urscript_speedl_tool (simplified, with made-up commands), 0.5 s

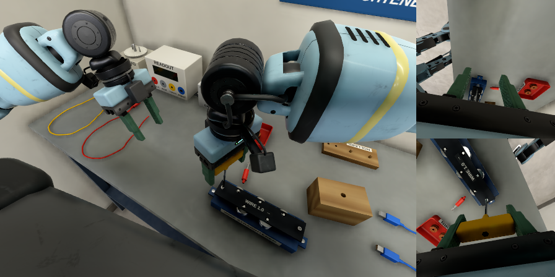R 36 335 208, 2 100 0, -78 2 -63, 75. L -143 326 314, 28 94 -18, 51 1 86, 54. Base. Camera 484, 0 76 65, 100 0 0

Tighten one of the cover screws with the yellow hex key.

right: speedl(in_tool([-0.001, -0.001, -0.015, 0.00, -0.02, -0.73]), a=5)
right: rq_move(107)
left: speedl(in_tool([0.000, 0.000, 0.000, 0.00, 0.00, 0.00]), a=5)
left: rq_move(131)
set_base([0.000, 0.000, 0.000])
